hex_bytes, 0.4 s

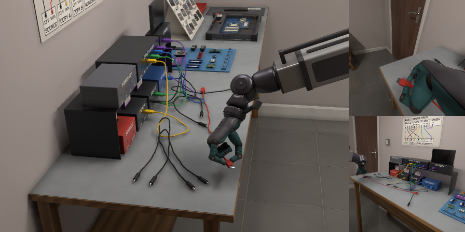R 123 728 1098, 22 88 -43, -93 4 -38, 0, tips 17 36 104, 18 63 104, 7 32 74, -8 28 68, -16 30 58. Base. Camera 777, -2 46 89, 100 4 0

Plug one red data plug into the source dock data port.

74D8626A565081EB25FF980C86B7BD80C7A67C28018017DF8018077DE7FE80D7F8800800800
